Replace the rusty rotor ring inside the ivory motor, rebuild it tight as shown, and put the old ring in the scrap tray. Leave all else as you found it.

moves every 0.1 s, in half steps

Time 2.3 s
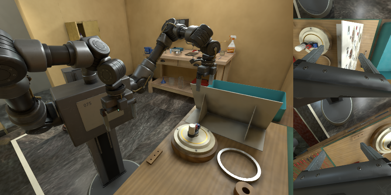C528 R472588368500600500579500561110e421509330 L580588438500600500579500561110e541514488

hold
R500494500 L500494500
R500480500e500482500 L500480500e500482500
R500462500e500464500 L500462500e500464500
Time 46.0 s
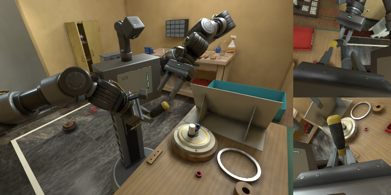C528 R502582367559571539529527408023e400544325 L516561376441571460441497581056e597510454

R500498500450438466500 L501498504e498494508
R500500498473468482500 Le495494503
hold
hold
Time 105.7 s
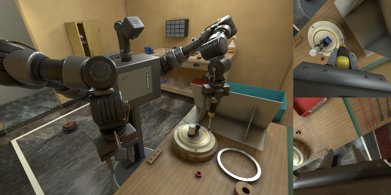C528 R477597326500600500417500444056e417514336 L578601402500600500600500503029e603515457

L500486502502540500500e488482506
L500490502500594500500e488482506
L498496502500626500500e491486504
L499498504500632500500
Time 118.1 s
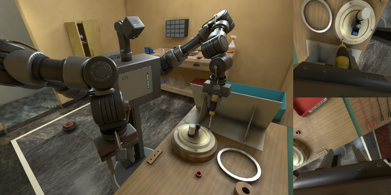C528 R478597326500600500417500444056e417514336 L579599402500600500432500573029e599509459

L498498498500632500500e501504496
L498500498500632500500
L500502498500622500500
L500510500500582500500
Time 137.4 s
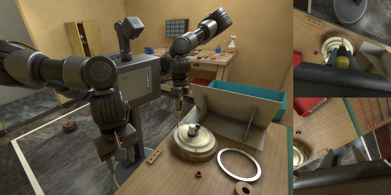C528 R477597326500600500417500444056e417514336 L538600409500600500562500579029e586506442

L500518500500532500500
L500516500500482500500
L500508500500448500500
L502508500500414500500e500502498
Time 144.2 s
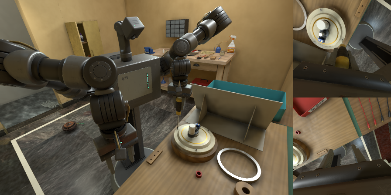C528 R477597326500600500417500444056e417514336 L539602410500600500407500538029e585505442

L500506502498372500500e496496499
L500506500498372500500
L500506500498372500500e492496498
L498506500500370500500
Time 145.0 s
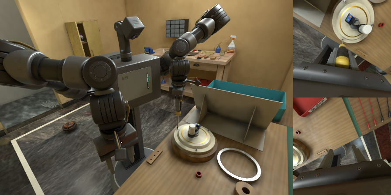C528 R477597326500600500417500444056e417514336 L537601410500600500476500403029e584504442

L500506498498372500500
L502506498500370500500e493496496
L503506497500372500500
L503504497500380498500
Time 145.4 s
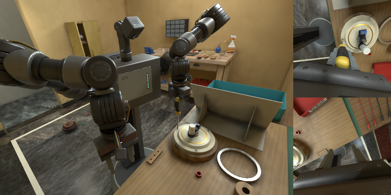C528 R477597326500600500417500444056e417514336 L537601409500600500558500419029e583503443

L500496498500420498500
L502486500500472498500
L502484502500542500500e495488513
L499492504500594500500e498492510
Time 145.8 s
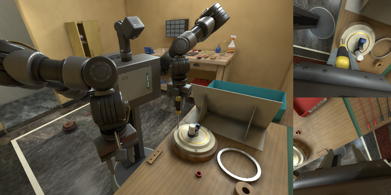C528 R478597326500600500417500444056e417514336 L538600409500600500575500434029e583502444

L499498504500624500500e502500502
L500500502500632500500
L502500500500632500500e504502501
L503500503500632500500
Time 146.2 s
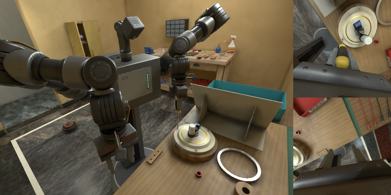C528 R477597326500600500417500444056e417514336 L538600409500600500499500400029e583502444

L503498503500630500500
L502498502500630500500e504502501
L502500500500632500500
L502500498500634500500
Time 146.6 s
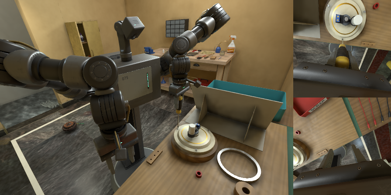C528 R477597326500600500417500444056e417514336 L538599410500600500422500438029e584503444

L502500498500632500500e504504501
L502500498500632500500
L502500500500632500500e500500500
L500500498500632500500
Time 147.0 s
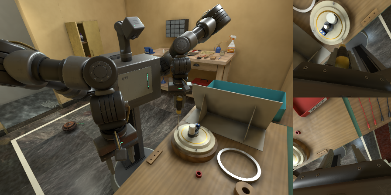C528 R477597326500600500417500444056e417514336 L539600410500600500403500523029e585504444

L500498498500632500500
L501500496500632500500e500502498
L500500498500632500500
L498500498500632500500
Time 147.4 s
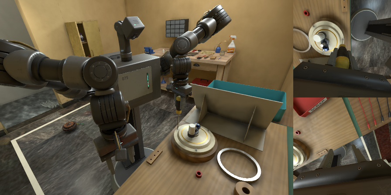C528 R478597326500600500417500444056e417514336 L539600409500600500457500590029e585504443

L498498498500632500500e498502498
L498498498500632500500
L498500500500632500500
L498502500500622498500e499502496
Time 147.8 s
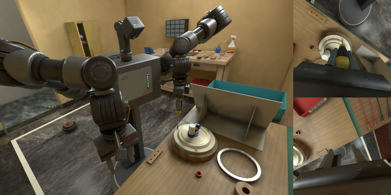C528 R477597326500600500417500444056e417514336 L539600409500600500545500590029e586505443

L498510500500582498500
L498518500500530500500
L500516502502482500500
L502508500500448500500
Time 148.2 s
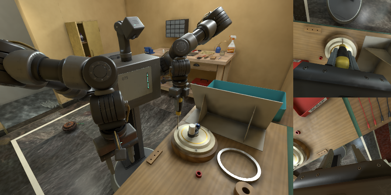C528 R477597326500600500417500444056e417514336 L538601408501600500569500572029e585506441

L503506503500416500500e500500500
L503506503500390500500
L503506503500376502500e499498504
L502506502500372502500
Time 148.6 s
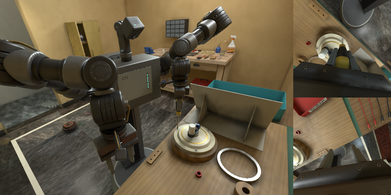C528 R477597326500600500417500444056e417514336 L539601409501600500510500599029e585505442

L502506502500370500500
L502506502500372500500e500500500
L502506502498372502500
L500506502498372502500
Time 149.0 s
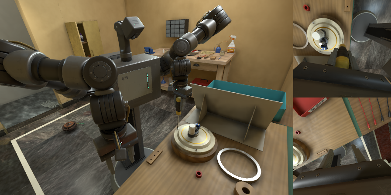C528 R477597326500600500417500444056e417514336 L539601409500600500431500573029e585505442

L500506502498372500500e498498500
L500506500498372500500
L498506500498372500500e496496501
L498506500498372500500
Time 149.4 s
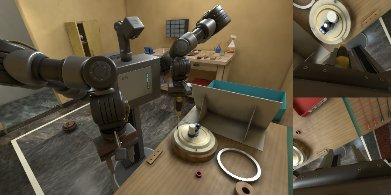C528 R477597326500600500417500444056e417514336 L538601410500600501400500495029e585504443

L498506500498372500500e494496499
L500506500498372500500
L500506498498372500500e495496497
L500506498498372500500
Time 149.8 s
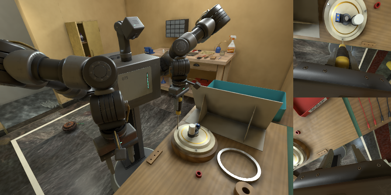C528 R477597326500600500417500444056e417514336 L538601410500600500438500422029e584503443

L500506498498372500500e493496496
L500506498500370498500
L501506496500372498500e491496496
L501506496500372498500
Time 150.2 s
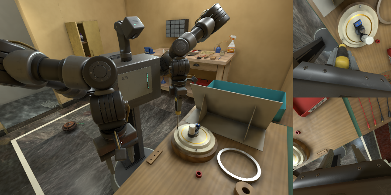C528 R477597326500600500417500444056e417514336 L537601409500600500518500402029e583502443

L502506498500372498500
L502506498500380500500e495496497
L504506499500420500500
hold
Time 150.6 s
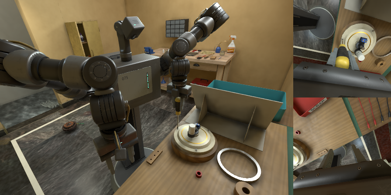C528 R477597326500600500417500444056e417514336 L537601409500600500580500440029e582501443

L502506500500490498500
hold
hold
hold
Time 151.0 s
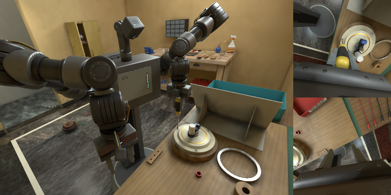C528 R477597326500600500417500444056e417514336 L537601409500600500583500444029e582501443

L502496500
L502486500500508500500
L502484502500550498500
L499492504500596498500
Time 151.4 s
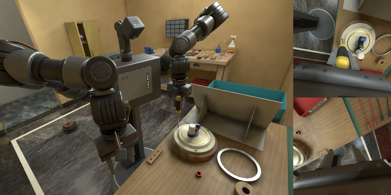C528 R478597326500600500417500444056e417514336 L538599409501600500569500428029e582501444

L499498504500624500500e502502500
L500500502500630500500
L502500502500632500500e503502505
L502500502500632500500
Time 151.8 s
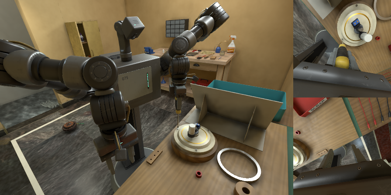C528 R477597326500600500417500444056e417514336 L538600410500600500488500401029e582501444

L503498503500632500500e503502503
L503498503500632500500
L504500501500632498500e502502500
L502500500500632500500
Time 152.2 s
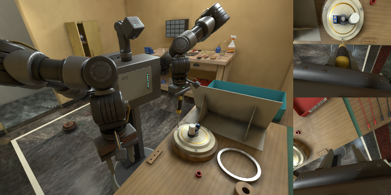C528 R477597326500600500417500444056e417514336 L538599410501600500415500447029e584502445

L502500498500632500500e502502500
L502500498500632500500
L502500498500632500500
L502500498500632500500e502504498
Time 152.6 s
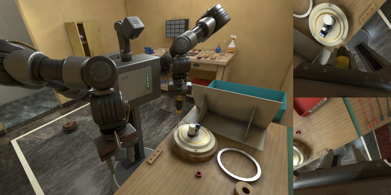C528 R477597326500600500417500444056e417514336 L539599410500600500406500533029e585503444

L502498498500632500500
L500498498500634500500
L498500498500632500500e498502498
L499500496500632498500
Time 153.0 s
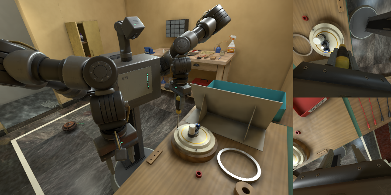C528 R477597326500600500417500444056e417514336 L539599409500600500468500595029e585504444

L499500496500632498500
L497500497502632500500e499504496
L498500500502630500500
L498500500500624500500
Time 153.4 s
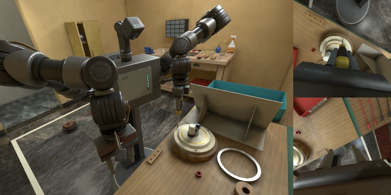C528 R477597326500600500417500444056e417514336 L538599408500600500553500585029e585504443

L498508500500584500500
L500518500500532500500
L500516500500482500500e498504489
L502508500500448500500e497498497
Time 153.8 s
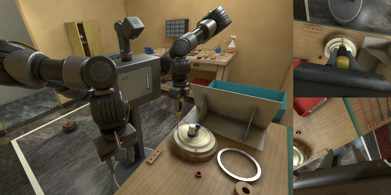C528 R477597326500600500417500444056e417514336 L538601408501600500566500575029e585505442

L502508502500414500500e498500500
L503506503500390500500e502502502
L503506503500376500500
L503506503500372500500e502500500
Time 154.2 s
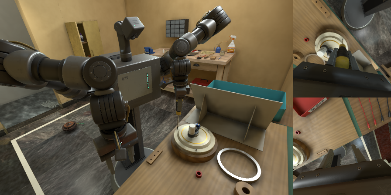C528 R477597326500600500417500444056e417514336 L539601409501600500500500600029e585505442

L501506504498372500500
L501506504498370500500e500498502
L501506504498370500500
L500506502500372500500e498496500
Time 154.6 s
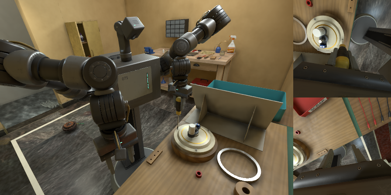C528 R477597326500600500417500444056e417514336 L539601409501600500424500565029e585504443

L500506502500372500500
L500506502498372500500e496496499
L500506502498372500500
L498506502498372500500e496496501
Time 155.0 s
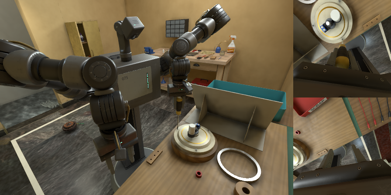C528 R477597326500600500417500444056e417514336 L538601410500600500401500485029e584503443

L498506500498372500500
L498506500498374500500e494496499
L498506498498372500500
L498506498500372500500e493496496
